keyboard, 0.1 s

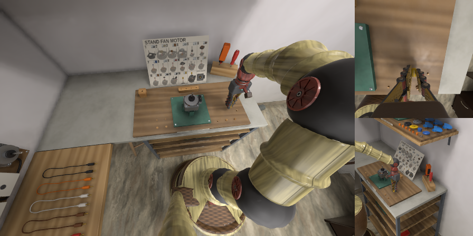R 329 610 423, 6 100 -6, 98 -5 21, 13. Camera 677, 0 88 47, 100 0 0

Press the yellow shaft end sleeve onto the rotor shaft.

> a14 r15 s2 i6 e2 l2 x13
